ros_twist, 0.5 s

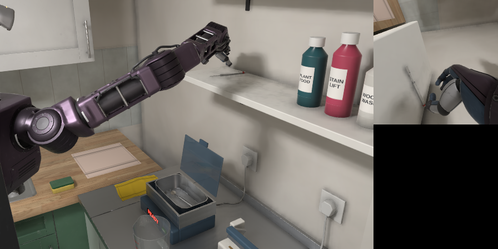R 615 -521 586, 49 -48 -73, 81 56 17, 11, tips 15 23 91, 15 56 92, 5 37 62, -8 34 55, -18 33 50. Camera -605 -655 839, 90 21 -37, 22 -97 0

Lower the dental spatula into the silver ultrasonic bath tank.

twist: {linear: {x: 0.025, y: -0.011, z: -0.001}, angular: {x: -0.13, y: 0.02, z: 0.02}}
gripper: {position: 0.011}
thumb: {thumb_x: 0.000, thumb_y: 0.000, thumb_z: 0.000}
index: {index_x: 0.000, index_y: 0.000, index_z: 0.000}
middle: {middle_x: 0.000, middle_y: 0.000, middle_z: 0.000}
ring: {ring_x: 0.000, ring_y: 0.000, ring_z: 0.000}
little: {little_x: 0.000, little_y: 0.000, little_z: 0.000}
